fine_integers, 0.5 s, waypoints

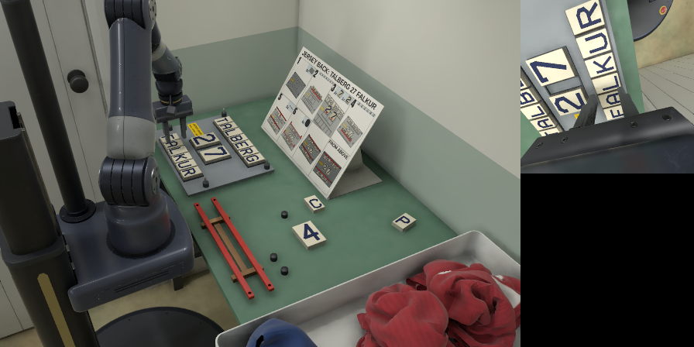R 275 354 76, 0 0 -100, -100 2 0, 40. Base. Camera -82 -910 925, 36 70 -61, 89 -46 0
27483,35445,7555,-22009,22382,12,3967,0,0,0

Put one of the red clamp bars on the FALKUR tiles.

27763,16649,7717,-22023,22390,-7,2916,5,0,-3
